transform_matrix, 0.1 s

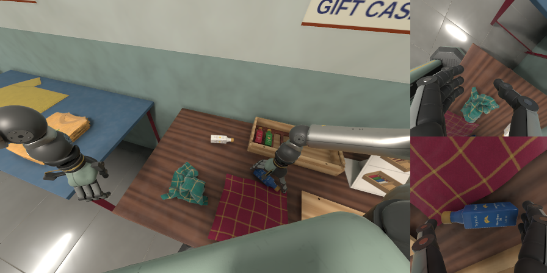R 371 -390 836, 0 1 -100, 89 46 1, 126, tips 0 -87 138, 23 84 141, 0 85 140, -23 83 141. L 410 301 1015, -1 0 -100, 100 -1 -1, 56, tips 0 38 145, 23 -36 146, 0 -36 146, -23 -36 146. Base. Head -12 50. Camera 130 -17 1533, 63 -13 -77, -21 -98 0
right matrix: -0.458 0.889 0.005 0.371 0.889 0.458 0.009 -0.390 0.005 0.008 -1.000 0.836; gripper: 0.126; thumb: 0.000 -0.087 0.138; index: 0.023 0.084 0.141; middle: 0.000 0.085 0.140; ring: -0.023 0.083 0.141
left matrix: 0.010 1.000 -0.006 0.410 1.000 -0.010 0.004 0.301 0.004 -0.006 -1.000 1.015; gripper: 0.056; thumb: 0.000 0.038 0.145; index: 0.023 -0.036 0.146; middle: 0.000 -0.036 0.146; ring: -0.023 -0.036 0.146
base: 0.000 0.000 0.000
head: -0.210 0.871

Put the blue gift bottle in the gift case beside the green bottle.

right matrix: -0.458 0.889 0.007 0.371 0.889 0.458 0.009 -0.389 0.005 0.011 -1.000 0.832; thumb: 0.000 -0.077 0.144; index: 0.023 0.073 0.147; middle: 0.000 0.073 0.146; ring: -0.023 0.073 0.147
left matrix: 0.010 1.000 -0.006 0.410 1.000 -0.010 0.002 0.301 0.002 -0.006 -1.000 1.015; gripper: 0.055
